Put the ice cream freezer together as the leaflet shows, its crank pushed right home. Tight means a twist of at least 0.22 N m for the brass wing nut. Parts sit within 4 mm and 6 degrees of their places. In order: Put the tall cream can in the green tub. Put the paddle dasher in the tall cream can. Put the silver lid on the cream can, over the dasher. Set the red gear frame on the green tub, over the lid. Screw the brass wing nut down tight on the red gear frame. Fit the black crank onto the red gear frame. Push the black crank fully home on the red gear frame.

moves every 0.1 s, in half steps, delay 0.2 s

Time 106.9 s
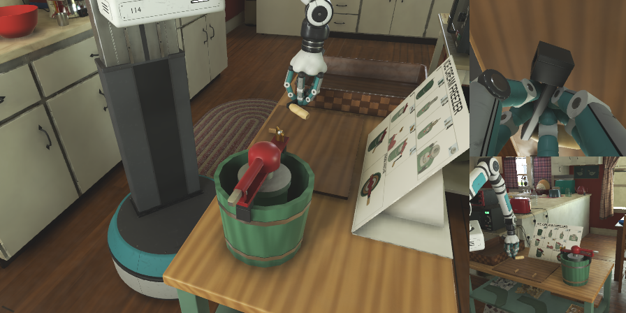C535 R546617491489599500508501400009t500479646i508498647m506508648r497505650l483491646e505465501

R424482424519536505500
R426482425520540501500i477505484l518515488
R423484426521542499500
R424484424522542495500
R424484424521542491500l518516487
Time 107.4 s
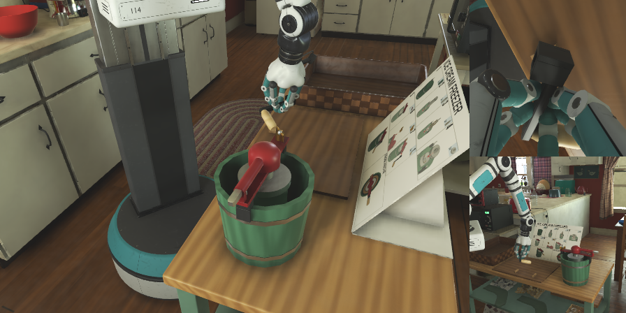C535 R526612470489597523474520406009t500479646i508498648m506508648r497505650l482491646e493461480

R421484426519544488500
R421484428518546486500
R421484426515548481500
R421484426513548479500
R423484426510546476500
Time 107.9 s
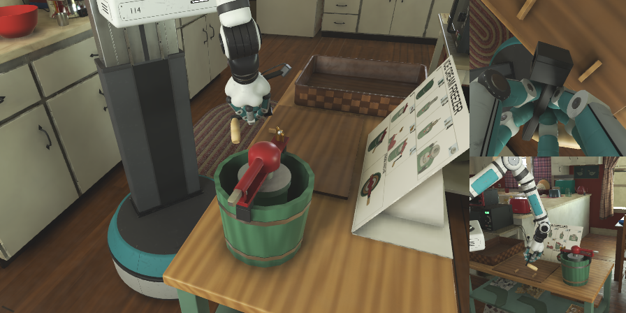C535 R506608449512590543441541430009t500479646i508498648m507508648r497505650l482492646e472460459

R426486425506544475500t501514493i477504484r516475480l517517487
R430488424502542474500
R435488421496540472500
R440488418492538471500
R444490415488536472500
